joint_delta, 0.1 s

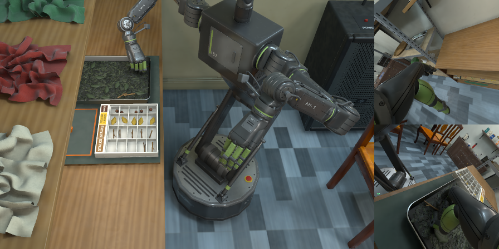R joints 97 113 -123 115 -63 60 90, 215 -400 27, 1 2 -100, 23 97 2, 7, tips 17 31 106, 18 63 108, 6 43 74, -10 41 66, -21 39 59. L joints 113 71 -76 100 86 -92 29, 462 374 385, 0 0 -100, -100 0 0, 96, tips 15 12 123, 21 -106 124, 4 -106 125, -13 -107 122, -28 -104 102. Torso joints 443. Base. Camera 1019 697 1231, -47 -44 -77, -72 69 5

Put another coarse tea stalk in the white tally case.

R499499495500500492501501i500500500m500500500r500500500l500500500 B500500500
